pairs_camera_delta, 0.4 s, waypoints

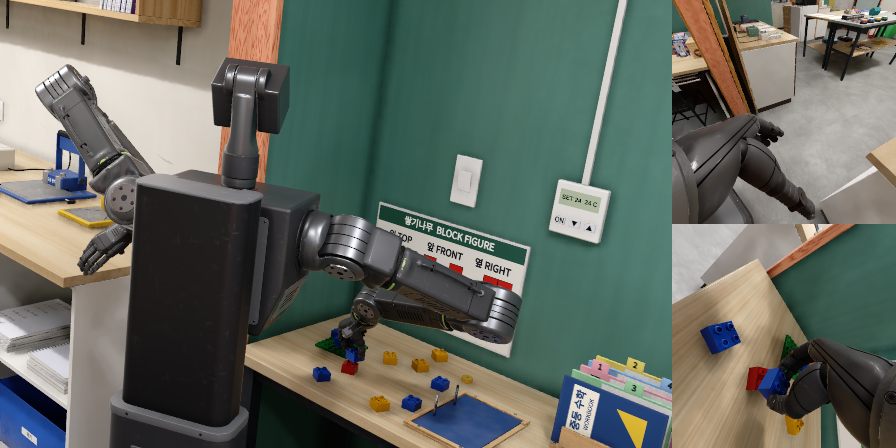R 45 292 1839, 18 88 45, -59 -27 76, 26, tips 13 20 104, 20 58 105, 5 58 105, -8 34 48, -18 34 44. L -533 77 1822, -36 62 70, 73 -28 62, 81, tips 13 10 103, 18 -89 104, 3 -89 105, -11 -90 102, -24 -88 86. Base. Camera 790, 12 -96 -25

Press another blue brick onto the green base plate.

R: position x=-36 y=-30 z=+89 rotation rx=+2.0 ry=-13.1 rz=-3.5 grip=-15 thumb thumb_x=+3 thumb_y=+28 thumb_z=-10 index index_x=-2 index_y=-15 index_z=-5 middle middle_x=-1 middle_y=-14 middle_z=-6 ring ring_x=+0 ring_y=+0 ring_z=-1 little little_x=+0 little_y=+0 little_z=+0 | L: position x=+0 y=+0 z=+0 rotation rx=-0.1 ry=+0.0 rz=-0.1 | base forward=+0 left=+0 turn_left=+0.0
